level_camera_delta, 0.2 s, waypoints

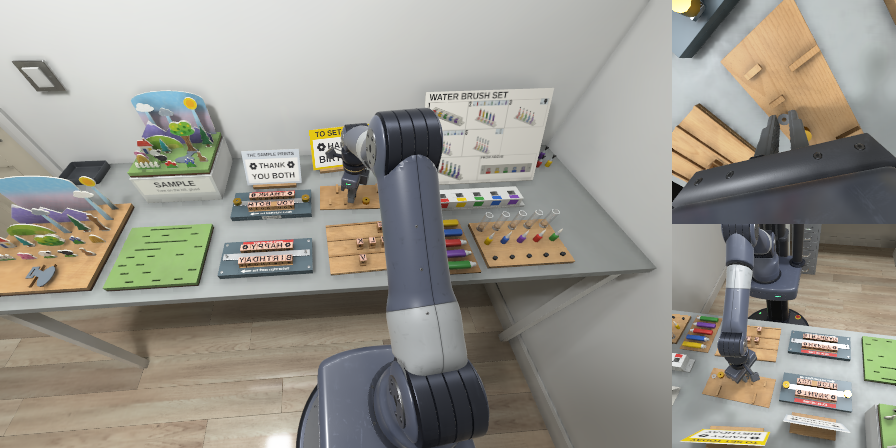R 53 648 627, 0 100 0, 30 0 95, 16. Base. Camera 685, 0 78 62, 100 0 0

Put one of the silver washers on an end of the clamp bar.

R440470460500499500484 B500500500
